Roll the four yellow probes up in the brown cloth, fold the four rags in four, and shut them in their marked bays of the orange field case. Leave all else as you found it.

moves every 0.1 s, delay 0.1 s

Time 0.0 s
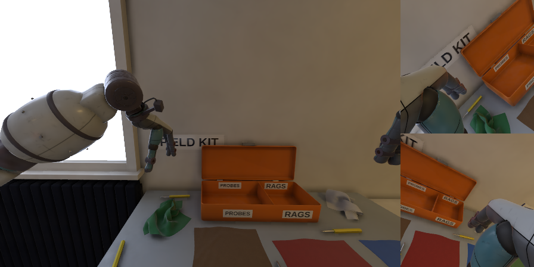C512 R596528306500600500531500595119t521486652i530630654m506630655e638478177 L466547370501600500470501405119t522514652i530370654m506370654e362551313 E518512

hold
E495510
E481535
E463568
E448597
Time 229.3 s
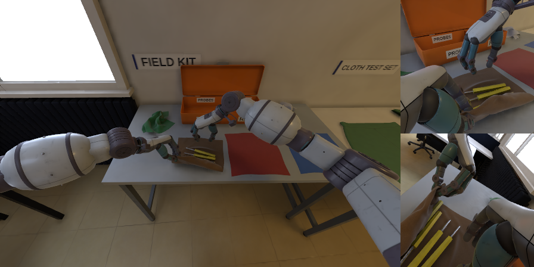C545 R504637378500600500400500509044t521526653i530590655m505590655e612595303 L470639349547587484469500405000t522447652i529429655m506432653e343573267 E500545

R500526500500491500500
R500523499500492500500
R499515500500494499500
R500511500500496499500
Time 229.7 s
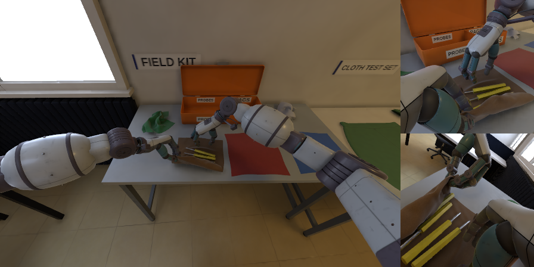C545 R504647378499600500400499495044t521526653i530590655m505590655e608598303 L470639349547587484469500405000t522447652i529429655m506432653e343573267 E500545

hold
hold
hold
hold
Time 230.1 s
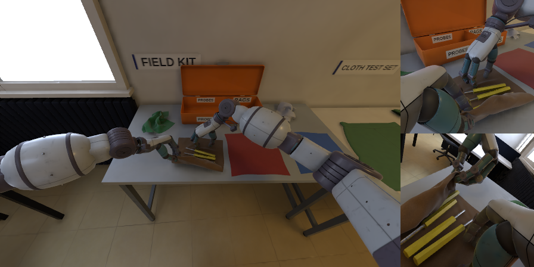C545 R504650378500600500400500491044t521526653i530590655m505590655e607599304 L470639349547587484469500405000t522447652i529429655m506432653e343573267 E500545

hold
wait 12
R500500498
R500500496
R500500494
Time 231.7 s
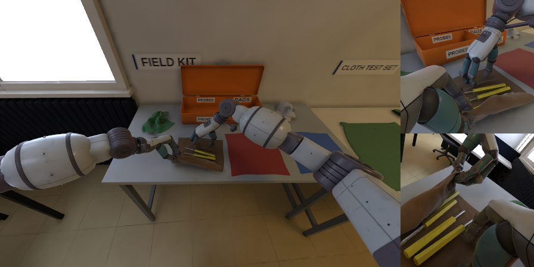C545 R504650378500600500400500491044t521526653i530590655m505590655e607599303 L470639349547587484469500405000t522447652i529429655m506432653e343573267 E500545

R500500494
R500500495
R500500495
R500500495
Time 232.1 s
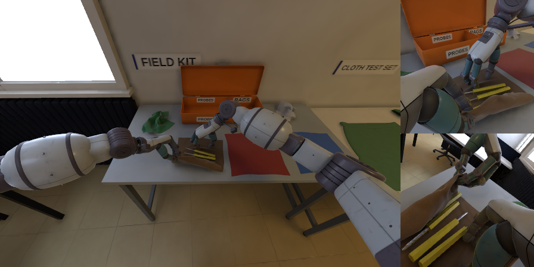C545 R504650376500600500400500491044t521526653i530590655m505590655e608599302 L470639349547587484469500405000t522447652i529429655m506432653e343573267 E500545

R500500495
R500500495
R499500495
R499501495
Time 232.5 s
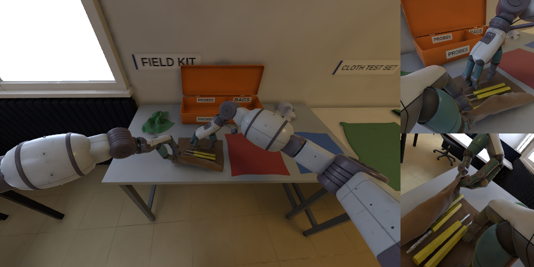C545 R504650374500600500400500491044t521526653i530590655m505590655e610600301 L470639349547587484469500405000t522447652i529429655m506432653e343573267 E500545

R500501495
R500500495
R500500495
R500500495
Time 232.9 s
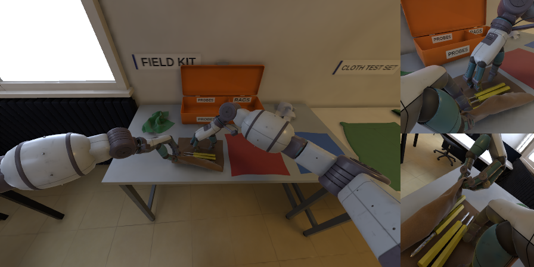C545 R504650371500600500400500491044t521526653i529590655m505590655e611600300 L470639349547587484469500405000t522447652i529429655m506432653e343573267 E500545

R500500495
R500499495
R500500495
R500500495
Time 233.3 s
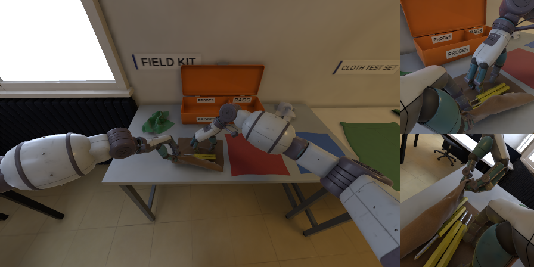C545 R504650369500600500400500491044t521526653i529590655m505590655e612600300 L470639349547587484469500405000t522447652i529429655m506432653e343573267 E500545

R500500495
hold
hold
Ri501501499
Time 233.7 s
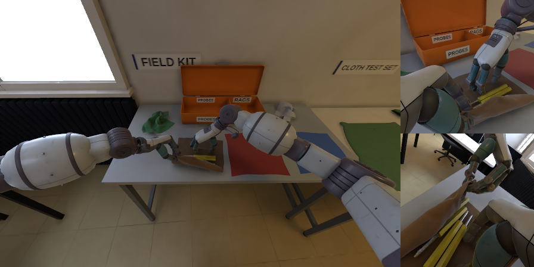C545 R504650368500600500400500491044t521526653i529590655m505590655e613601299 L470639349547587484469500405000t522447652i529429655m506432653e343573267 E500545

hold
hold
hold
R499500498i500500501
R499500497500501501500
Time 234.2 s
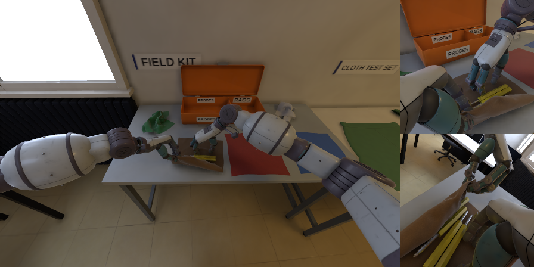C545 R504650368500600500400500491044t521526653i530591654m505590655e613601299 L470639349547587484469500405000t522447652i529429655m506432653e343573267 E500545

R499500495
R499500495500501500500e504498499
R499500495
R500500496
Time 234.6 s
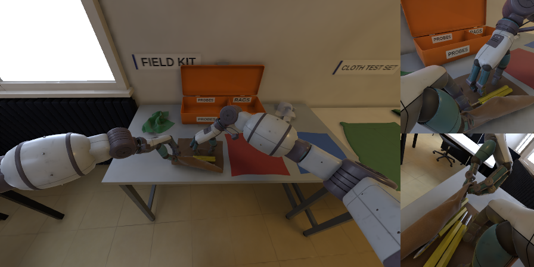C545 R503650366499600500400499493044t521526653i530591655m505590655e613601298 L470639349547587484469500405000t522447652i529429655m506432653e343573267 E500545

Ri499500500
R500500499
hold
hold
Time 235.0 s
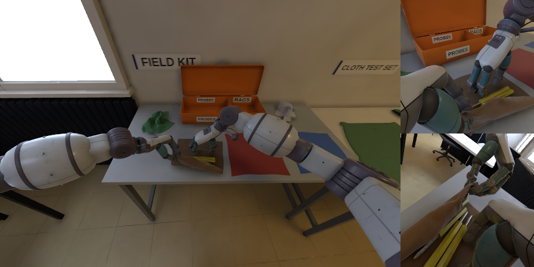C545 R503650365500600500400500493044t521526653i529591655m505590655e614600298 L470639349547587484469500405000t522447652i529429655m506432653e343573267 E500545

R500497500500501500500
R501493501500502500500
R502488501500504500500i501499500
R503484501500505500500t500501500m501499500
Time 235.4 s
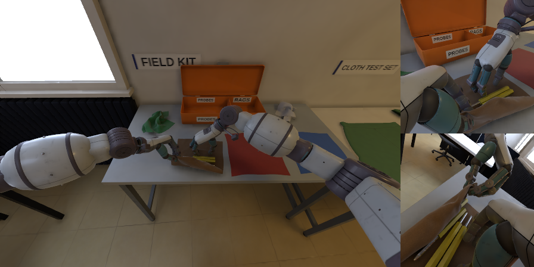C545 R503649365500600500400500494044t521526653i529591655m505590655e615600298 L470639349547587484469500405000t522447652i529429655m506432653e343572267 E500545

R504479501500507500500t500503500i500497500m501498500
R504477501500508500500t500501500i500499500m500499500
R504482498499512501500
R505490494498515502500
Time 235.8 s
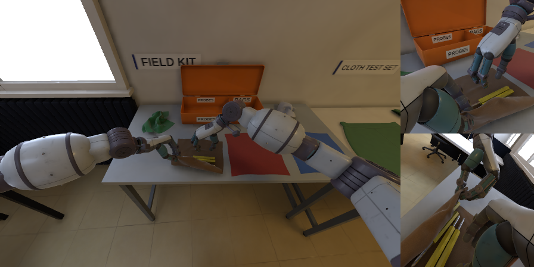C545 R505641366500600500400500503041t522527653i530588655m506589655e618597297 L470639349547587484469500405000t522447652i529429655m506432653e343573267 E500545

R505495491498516502500
R505495491498516502500
R504495491498516502500
R504497491498516502500t500501500i500499500m500499500e514499487
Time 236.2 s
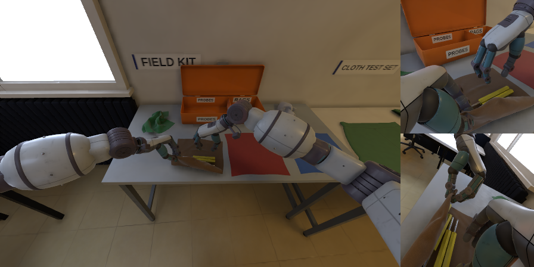C545 R507637363497600498403498525041t521527653i530589655m506589655e623597292 L470639349547587484469500405000t522447652i529429655m506432653e343573267 E500545

R504496491499516501500t500502500i500497500
R504496491498516501500t500506499i500495499m500497499
R504496490498516502500t500501500i500501500m500500499
R504497491498516502500i500502500m501500500
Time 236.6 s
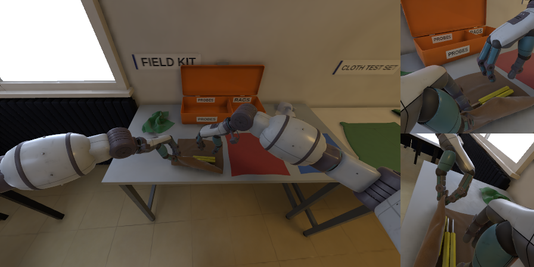C545 R508636359495600496412497547037t522529653i530586655m506588654e628597287 L470639349547587484469500405000t522447652i529429655m506432653e343573267 E500545

R504496491499516502500m500501501
R504496491498516501500i500499500
R504496491498516501500i500499500
R504497491498516501500
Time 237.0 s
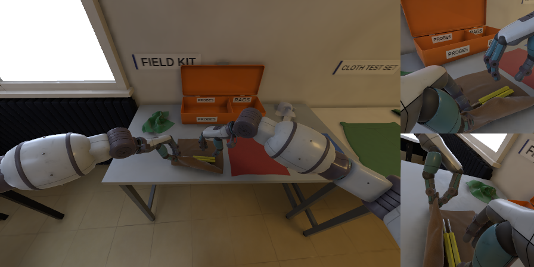C545 R510634356491599495425497566038t521529653i530587655m506588655e631599282 L470639349547587484469500405000t522447652i529429655m506432653e343573267 E500545

R505497491498516501500m500499500
R504496491498516501500
R504496490498516501500
R504496491499516501500
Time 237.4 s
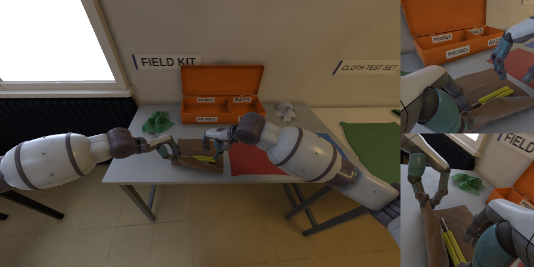C545 R512633352488599494443498582038t521529653i530587655m506587655e633602278 L470639349547587484469500405000t522447652i529429655m506432653e343573267 E500545

R504497491498516501500e502504494
R504497490498516501500t500501500m500499500
R503498490498516501500
R502502490498516502500
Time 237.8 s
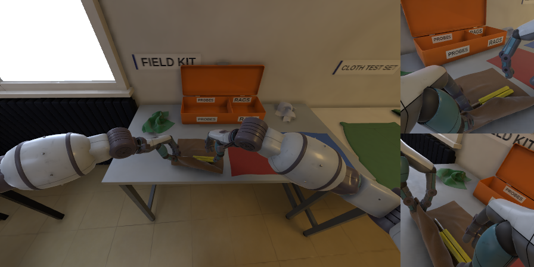C545 R514631348484599495466499594037t521529653i530587655m506587655e633605275 L470639349547587484469500405000t522447652i529429655m506432653e343573267 E500545

R500507491499516503500
R499512491500516503500
R498515491500515503500
R497516491499515502500
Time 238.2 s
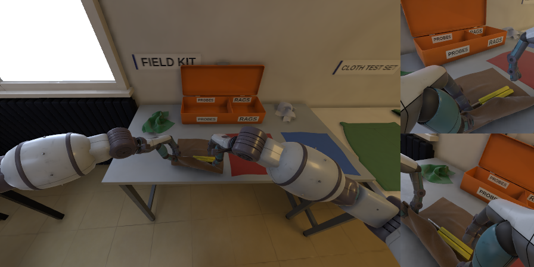C545 R514634345479598498486499599036t522530653i530587655m506586655e631610271 L470639349547587484469500405000t522447652i529429655m506432653e343573267 E500545

R496520492499513502500
R495522494500509501500e491515491
R495522497500505501500e494511493
R496518499e495507495
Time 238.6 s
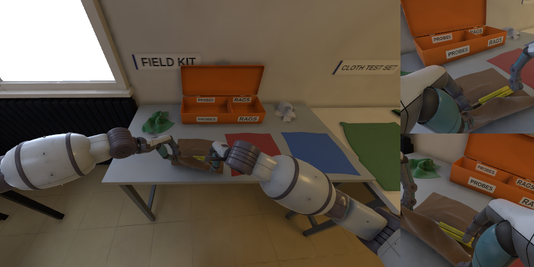C545 R512641342476597501504500600036t522530653i530587655m506586655e627617267 L470639349547587484469500405000t522447652i529429655m506432653e343573267 E500545

R497515500e497506496
R497510500e498503498
hold
R500501500
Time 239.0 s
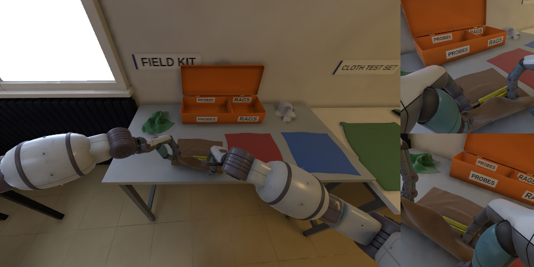C545 R511647341475597501506500600036t522530653i530587655m506586655e626620265 L470639349547587484469500405000t522447652i529429655m506432653e343573267 E500545

hold
hold
hold
hold
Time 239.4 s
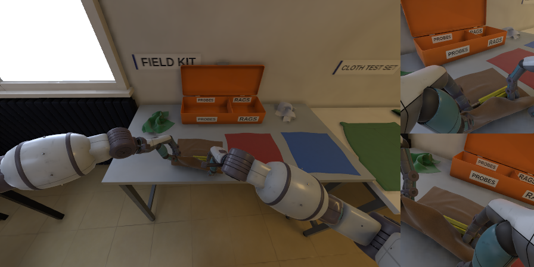C545 R511648341475597501506500600036t522530653i530587655m506586655e626620265 L470639349547587484469500405000t522447652i529429655m506432653e343573267 E500545

hold
Rt500501500i500498500m500498500
hold
R500500499t500506499i500496499m500497499
Rt501512498i500493499m500496499
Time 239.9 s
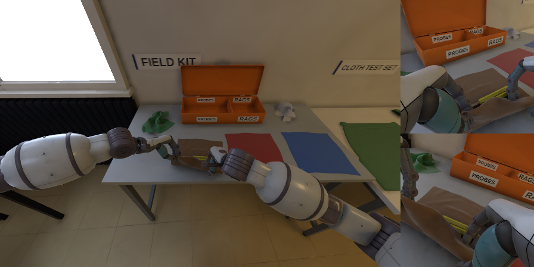C545 R511648341475597501506500600033t522531653i530585655m506584655e626620265 L470639349547587484469500405000t522447652i529429655m506432653e343573267 E500545

Rt501510498i500494499
Rt501509498i500494499m500496499
R500501500t500507498i500495498m500496499
Ri500495499
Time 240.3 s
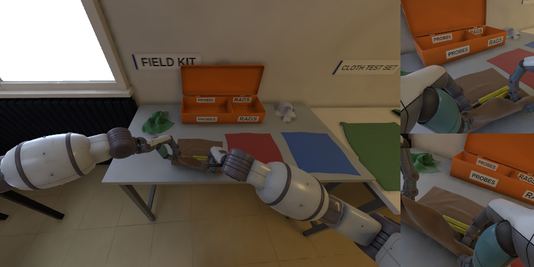C545 R511648341475597501506500600015t523543651i530577653m506579653e626620265 L470639349547587484469500405000t522447652i529429655m506432653e343573267 E500545

Rt500504500m500497500
Ri500498500
R500501499t500503500i500498500m500497500
Rt500501500
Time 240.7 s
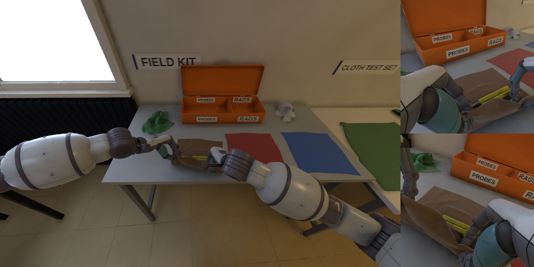C545 R511648341475597501506500600006t523548650i530573652m506576653e626620265 L470639349547587484469500405000t522447652i529429655m506432653e343573267 E500545

R500501500t499499501
Rt499497502i500501501m500500501
R500501500t499497501
R500501500t500497501
Rt500501500i500499500m500498500
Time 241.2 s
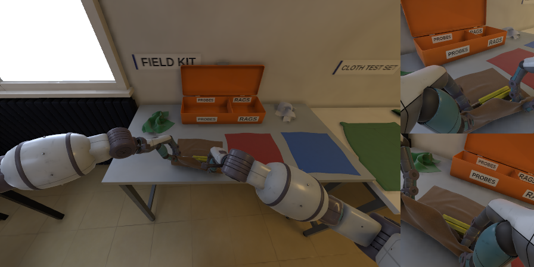C545 R511648341475597501506500600007t522546652i530573653m506574654e626620265 L470639349547587484469500405000t522447652i529429655m506432653e343573267 E500545

R500501500t501506498i500495499m500496499
Rt501509498i500494499m500496499
Rt500507498i500495499m500497499
Rt500505499m500498499
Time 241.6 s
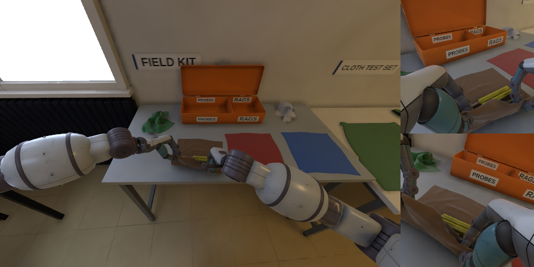C545 R511649341475597501506500600000t523550650i530569653m506571653e626620264 L470639349547587484469500405000t522447652i529429655m506432653e343573267 E500545

Rt500505499i500496499m500498500
Ri500495499m500498500
Rt500506498m500498500
Ri499494498m500497499
Rt501507498i499494498
hold
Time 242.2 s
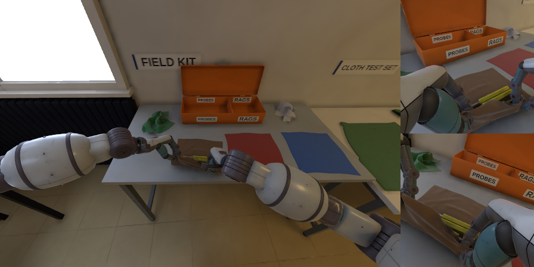C545 R511649341475597501506500600000t522551651i530569654m506568653e626620264 L470639349547587484469500405000t522447652i529429655m506432653e343573267 E500545

Rt501507498
R500499501i500493498
R501496502
R501493503t501508498m500498500
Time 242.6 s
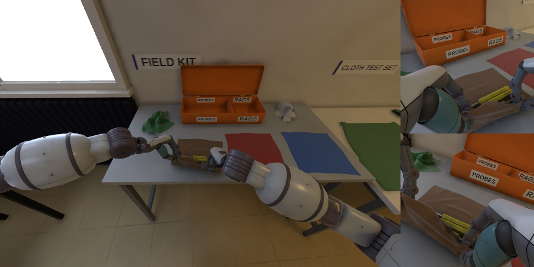C545 R511649341475597501506500600000t522551651i530569654m506567653e626620265 L470639349547587484469500405000t522447652i529429655m506432653e343573267 E500545

R501492503
R501492503t501508497i500493497
R501493503t501509497i500492497m501497499
R501493503500498500500
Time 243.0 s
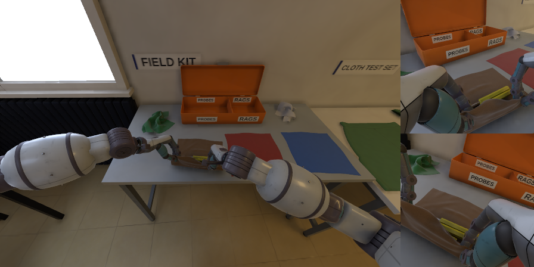C545 R511645342475597501506500600000t522551652i530569654m506567653e626619266 L470639349547587484469500405000t522447652i529429655m506432653e343573267 E500545

R500493504500497500500
R501493505500496501500
R501493505500495501500
R502494505500495501500
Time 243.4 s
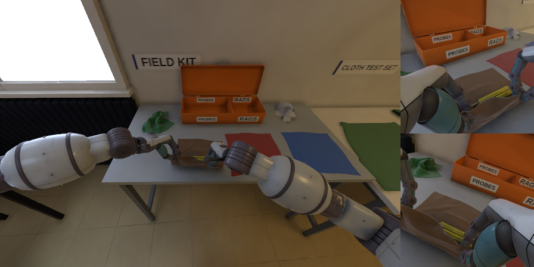C545 R511642344475597500500500600000t522551652i530569654m506567653e628617268 L470639349547587484469500405000t522447652i529429655m506432653e343573267 E500545

R501493505500495501500
R501494505500495501500
R501493506500495501500
R501495504500497501500
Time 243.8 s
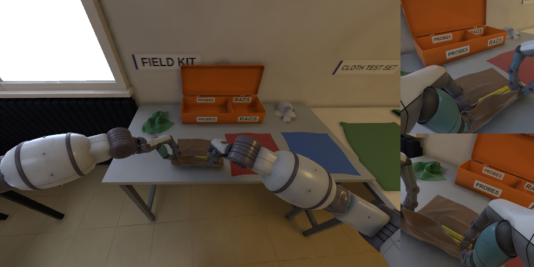C545 R512640346474596498493500600000t522551652i530569654m506567653e629614269 L470639349547587484469500405000t522447652i529429655m506432653e343573267 E500545

R501497502500498501500
R500500500
hold
hold
